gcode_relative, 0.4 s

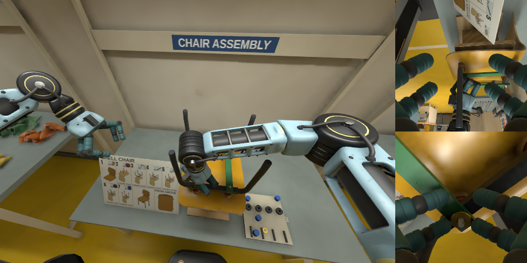R 360 18 1035, 10 -10 -99, -67 -74 0, 21, tips 19 -19 109, 19 19 109, -19 18 109, -19 -18 109. L 386 307 1167, -7 -45 -89, 99 -16 0, 54, tips 19 35 117, 19 -35 118, -19 -35 118, -19 35 118. Base. Camera 135 9 1508, 72 6 -70, 8 -100 0

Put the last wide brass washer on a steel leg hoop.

T1 G91 G1 X17.5 Y-12.1 Z40.7 A0.0 B-0.4 C-1.0 S15.3
T1 M100 (thumb) 0.0 2.3 -1.3
T1 M100 (index) 0.0 -3.9 -0.9
T1 M100 (middle) 0.0 -3.6 -0.8
T1 M100 (ring) 0.0 3.5 -1.2
